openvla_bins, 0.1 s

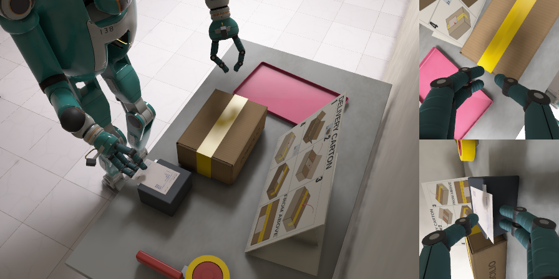R -201 84 1113, 80 60 5, -37 43 82, 31, tips 0 -24 146, 12 24 147, -12 23 147. L 66 -226 1202, 22 91 35, -97 18 14, 15, tips 0 17 145, 12 -15 147, -12 -15 147. Base. Camera 993, 0 -63 -77

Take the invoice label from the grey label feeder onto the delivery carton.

128 128 128 128 128 128 43 128 128 128 128 128 128 128 128 128 128 128 128 128 128 128 30 128 128 128 128 128 128 128 128 128 128 128 128
